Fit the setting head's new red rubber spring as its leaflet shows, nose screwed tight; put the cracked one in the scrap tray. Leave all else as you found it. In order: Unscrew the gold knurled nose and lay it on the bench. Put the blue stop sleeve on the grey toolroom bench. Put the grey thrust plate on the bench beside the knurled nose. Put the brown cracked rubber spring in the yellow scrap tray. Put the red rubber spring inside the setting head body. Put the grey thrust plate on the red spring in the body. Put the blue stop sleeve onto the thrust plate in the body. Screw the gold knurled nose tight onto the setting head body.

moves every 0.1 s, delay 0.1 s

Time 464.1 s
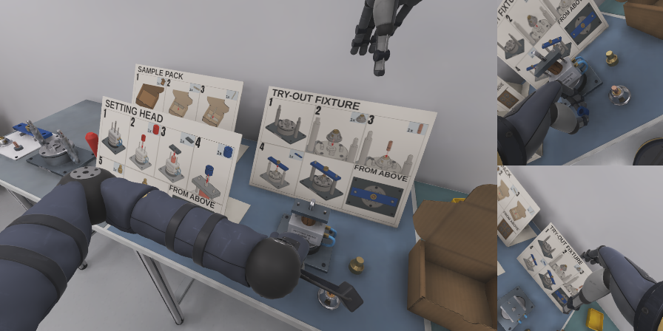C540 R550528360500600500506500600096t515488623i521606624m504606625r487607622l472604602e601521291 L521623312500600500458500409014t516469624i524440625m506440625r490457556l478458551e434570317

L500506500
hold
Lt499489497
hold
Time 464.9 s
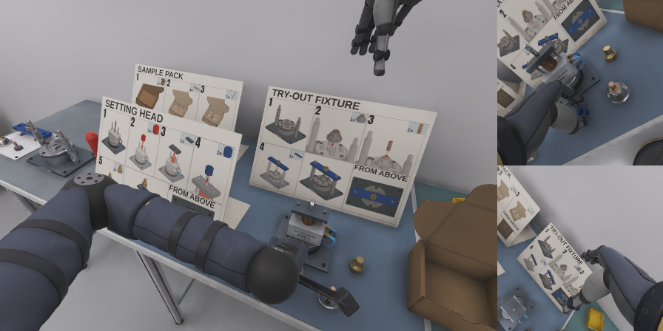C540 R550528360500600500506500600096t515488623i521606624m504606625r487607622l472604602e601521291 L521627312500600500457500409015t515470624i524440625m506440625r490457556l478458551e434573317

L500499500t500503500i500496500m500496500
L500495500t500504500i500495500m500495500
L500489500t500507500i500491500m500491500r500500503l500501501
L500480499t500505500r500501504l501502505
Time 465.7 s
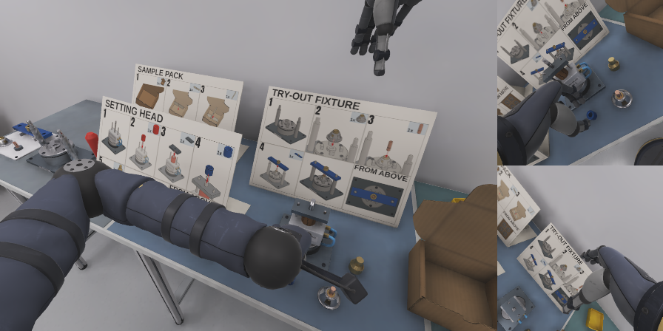C540 R550528360500600500506500600096t515488623i521606624m504606625r487607622l472604602e601521291 L521614312500600500456500410034t515478625i524429626m506429625r490459562l478460555e433565318

L506454512500499500500r500500502l500500502e503473503
L507454514e505474502
L508456515r500500502l500500502e507474500
L511463523500499500500
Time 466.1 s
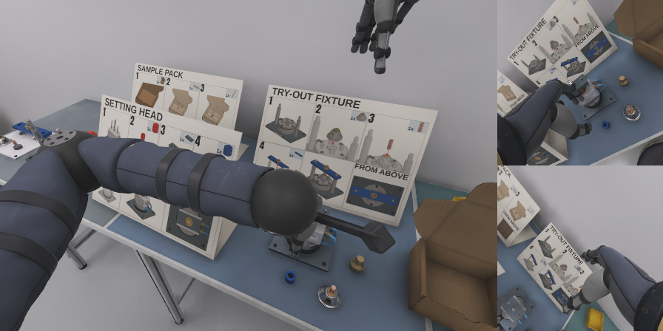C540 R550527360500600500506500600096t515488623i521606624m504606625r487607622l472604602e601521291 L523593317500600500457500410049t515485624i524422626m506421625r490459564l478460557e435553319

L515474531r500501501l501500501
L518486537r500501501
L517498536l501501501
L511509524
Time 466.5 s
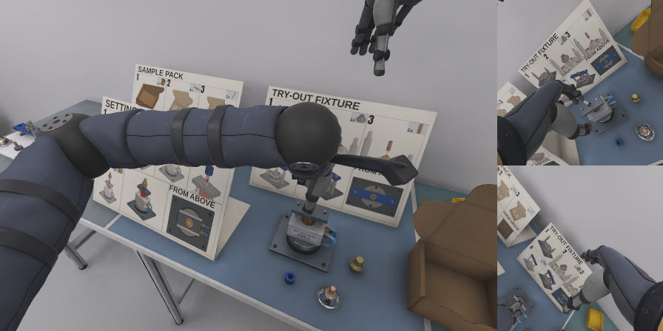C540 R550528360500600500506500600096t515488623i521606624m504606625r487607622l472604602e601521292 L529582330500600500457500410049t515486624i524422626m506421625r490460566l478460559e439547320

L504515510
L501511502
L499504500
L500501500
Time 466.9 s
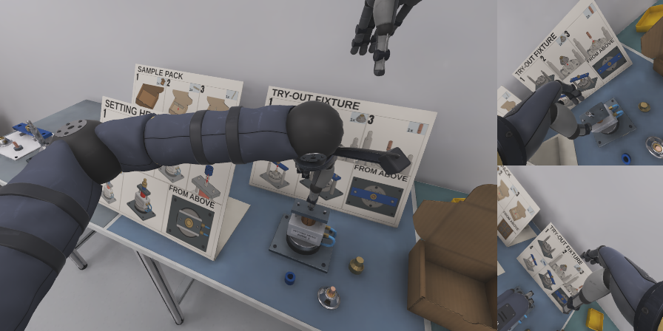C540 R550528360500600500506500600096t515488623i521606624m504606625r487607622l472604602e601521291 L532586336500600500457500410049t515486624i524422626m506421625r490460566l479461560e441550320

hold
L500501500
L500507500
L499515499500499500500
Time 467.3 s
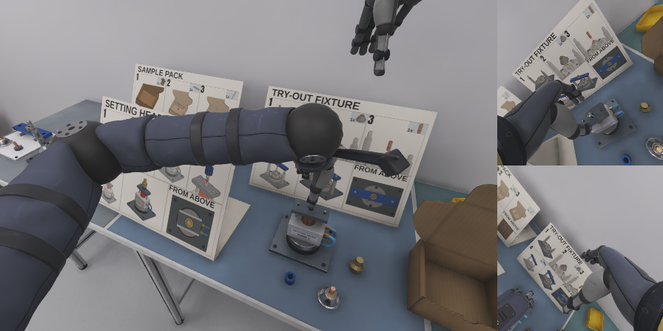C540 R550528360500600500506500600096t515488623i521606624m504606625r487607622l472604602e601521291 L532586336500600500457500410049t515486624i524422626m506421625r490460566l479461560e441550320

L499521499
L500523500t500499500e498509500
L500520500t500494500i500503500m500503500r500500499l500500499
L500514500t500498500i500502500m500502500l500499500
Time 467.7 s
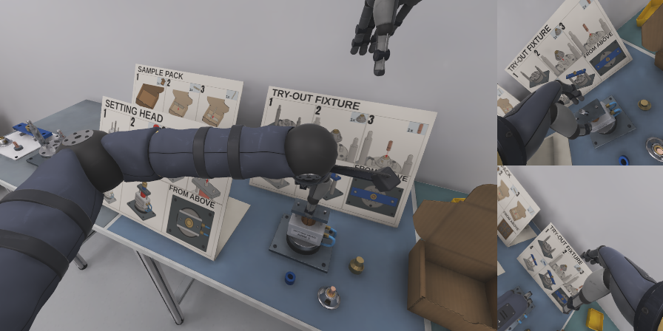C540 R550528360500600500506500600096t515488623i521606624m504606625r487607622l472604602e601521291 L532594336500600500458500409049t515485624i524422626m506421625r490460566l479461560e441554320

L500508499t500494499i500504499m500503499l500500499
Lt500501500i500499500m500501500l500500501
Li500499500m501500500
Lt500498500i500503500m500503500
